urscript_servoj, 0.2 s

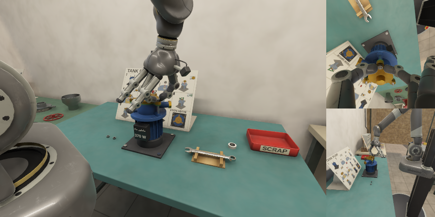R joints -10 6 -6 125 5 57 162, 463 98 201, 1 26 -97, -99 13 2, 13, tips 0 -19 158, 30 122 159, 0 17 160, -30 125 157. Torso joints 732. Camera 104 -285 371, 66 66 -36, 70 -71 -2
servoj([-0.1688, 0.1047, -0.1058, 2.1863, 0.0929, 0.9988, 2.8311])
rq_move(233)
set_thumb([0.000, -0.019, 0.158])
set_index([0.030, 0.122, 0.159])
set_middle([0.000, 0.017, 0.160])
set_ring([-0.030, 0.125, 0.157])
set_torso([0.732])

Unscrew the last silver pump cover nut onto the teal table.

servoj([-0.1686, 0.1027, -0.1055, 2.1872, 0.0925, 0.9962, 2.8311])
set_thumb([0.000, -0.019, 0.157])
set_index([0.030, 0.126, 0.156])
